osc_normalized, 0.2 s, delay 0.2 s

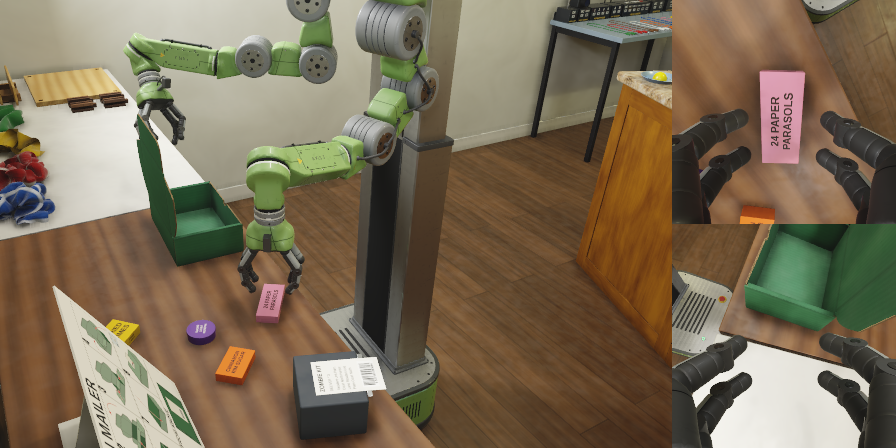R 474 -261 165, 0 64 -77, 94 27 22, 59, tips 18 -38 147, 18 38 147, -18 38 146, -18 -37 147. L 415 333 61, -1 0 -100, -86 50 0, 59, tips 18 38 147, 18 -38 147, -18 -37 147, -18 37 146. Base. Camera 798 1304 800, -41 -76 -50, -89 46 3

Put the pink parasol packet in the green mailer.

[0.000, 0.000, 0.000, 0.000, 0.000, 0.000, 0.05, 0.000, 0.000, 0.000, 0.000, 0.000, 0.000, 0.000, 0.000, 0.000, 0.000, 0.000, 0.000, -0.002, 0.003, -0.085, 0.000, 0.000, 0.000, 0.06, 0.000, 0.000, 0.000, 0.000, 0.000, 0.000, 0.000, 0.000, 0.000, 0.000, 0.000, 0.000, 0.000, 0.000, 0.000]
